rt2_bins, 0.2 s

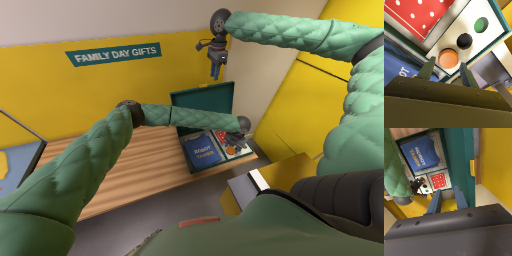R 703 -334 411, 0 0 -100, 100 1 0, 30. L 467 -389 61, 0 0 -100, -86 -51 0, 59. Base. Head -18 48. Camera 139 -33 723, 63 -20 -75, -31 -95 0

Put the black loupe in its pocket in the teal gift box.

0 128 128 128 128 128 128 185 129 133 144 128 128 133 119 128 128 128 128 128
